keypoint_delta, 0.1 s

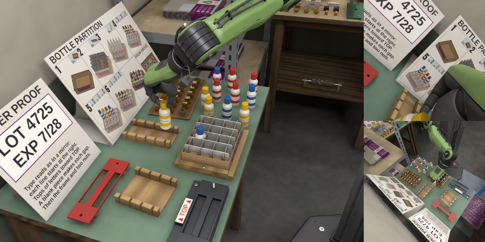R -72 517 731, 7 98 20, -92 -2 40, 5, tips 15 33 124, 16 62 125, 7 45 63, -10 43 55. Base. Camera 688, -3 62 78, 100 5 0

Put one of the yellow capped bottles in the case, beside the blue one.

R551486508494499504505498501t501511497i501490497m500500500r500500500 B500500500
